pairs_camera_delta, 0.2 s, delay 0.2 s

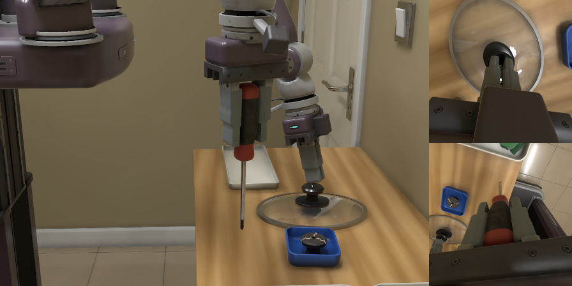R 39 -13 742, -1 95 31, -88 14 -46, 30. L 194 61 1109, 22 96 17, -50 26 -83, 7. Base. Camera 476, 0 -95 -31

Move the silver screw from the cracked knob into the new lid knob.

R: position x=+0 y=+0 z=+0 grip=-30 | L: position x=+0 y=+4 z=+1 grip=-7 | base forward=+0 left=+0 turn_left=+0.0
